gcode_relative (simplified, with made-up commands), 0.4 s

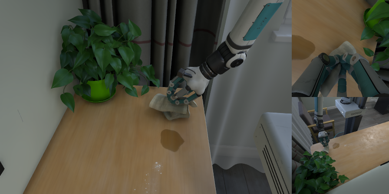R 466 384 101, 3 66 -75, 94 -28 -21, 7, tips 0 -10 147, 9 -4 146, 6 8 146, -3 14 147, -12 -6 148. Camera -231 423 651, 78 6 -62, 9 -100 1

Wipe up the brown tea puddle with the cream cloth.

G91 G1 X-34.4 Y-0.7 Z-55.4 A0.0 B0.0 C0.0 S0.0
M100 (index) -0.9 1.1 0.1
M100 (little) 0.9 0.0 0.1
